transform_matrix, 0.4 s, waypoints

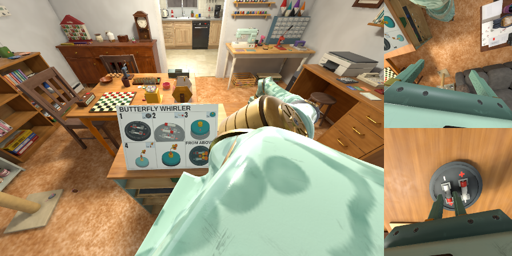R 21 -772 53, -1 1 -100, -68 73 1, 23. L 285 219 569, 13 0 -99, -1 100 0, 110. Base. Head -63 46. Camera 83 -72 575, 32 -62 -72, -89 -45 0
right matrix: -0.734 -0.679 -0.009 0.021 -0.680 0.734 0.005 -0.772 0.003 0.010 -1.000 0.053; gripper: 0.023
left matrix: -0.992 -0.006 0.129 0.285 -0.006 1.000 0.000 0.219 -0.129 0.000 -0.992 0.569; gripper: 0.110
base: 0.000 0.000 0.000
head: -1.100 0.801

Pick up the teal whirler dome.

right matrix: -0.598 -0.801 -0.035 0.071 -0.801 0.599 -0.025 -0.762 0.041 0.013 -0.999 0.114; gripper: 0.052
left matrix: -0.993 -0.006 0.122 0.285 -0.006 1.000 0.000 0.219 -0.122 -0.001 -0.993 0.569
base: 0.000 0.000 0.001
